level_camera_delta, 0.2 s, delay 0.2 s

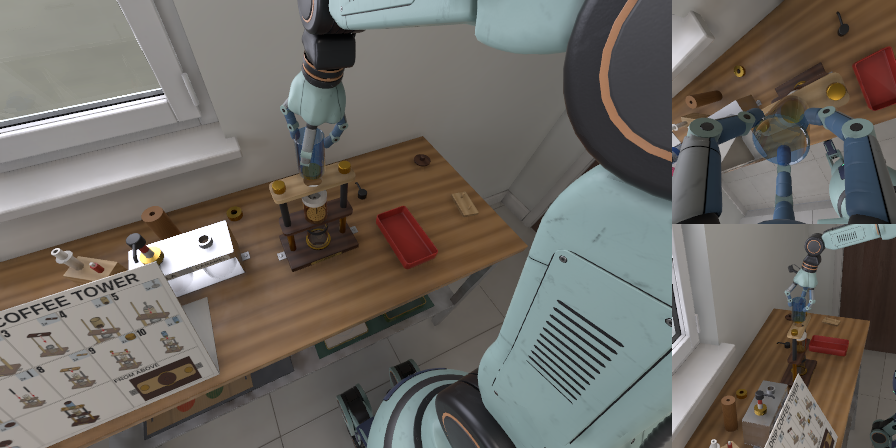R -50 360 443, -20 97 16, 77 25 -58, 53, tips 0 -34 146, 30 17 146, -30 17 146. Base. Camera 713, 0 81 58, 100 0 0

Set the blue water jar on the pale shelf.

R500502499499500500485t500510497i487493496m514493495 B500500500
